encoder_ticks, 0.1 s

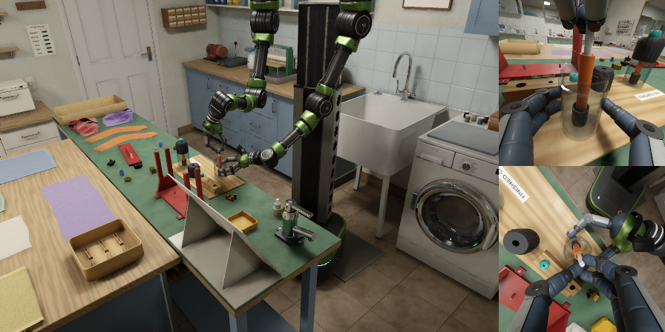R joints -6 17 93 -28 -95 -127, 574 -209 1012, -12 10 -99, -57 81 15, 0, tips 0 -7 144, 12 9 147, -12 3 145. L joints -32 20 40 103 -53 -24, 565 -211 911, 71 -67 -21, -68 -73 0, 52, tips 0 34 145, 12 -35 146, -12 -35 146. Torso joints 765. Camera 1754 690 1722, -75 -46 -48, -51 86 -4
1982,2243,3110,1725,968,608,0,0,-7,144,12,9,147,-12,3,145,1686,2272,2499,3215,1449,1777,52,0,34,145,12,-35,146,-12,-35,146,765

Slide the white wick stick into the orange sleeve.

1981,2236,3088,1725,996,625,0,0,-1,142,12,-1,143,-12,2,144,1686,2272,2498,3216,1448,1777,37,0,9,137,12,-12,140,-12,-12,140,765
